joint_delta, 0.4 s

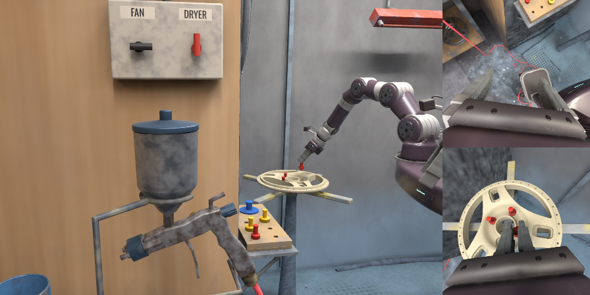R joints 64 44 27 70 71 24 80, 388 -642 86, 55 -26 -79, -44 -90 -1, 13. L joints 55 -18 1 145 33 51 78, 244 316 272, 39 -20 -90, -44 -90 0, 94. Torso joints 701. Base. Camera 632 1087 473, 10 -98 -19, -100 -10 0

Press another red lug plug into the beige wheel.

R500513518478527493472487 L500499500501500499500500 B500500500
